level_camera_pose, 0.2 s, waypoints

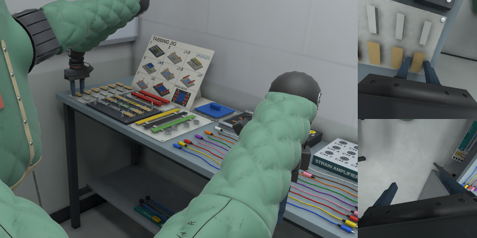R 209 428 637, 0 100 0, 19 0 98, 110. L -453 656 1802, 0 100 0, -69 0 -72, 36. Base. Camera 1500, 2 39 92, 100 -5 0
R552607409500600500519500598110 L387664700500600500431500428036 B500500500

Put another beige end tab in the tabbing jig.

L387664700500600500431500428019
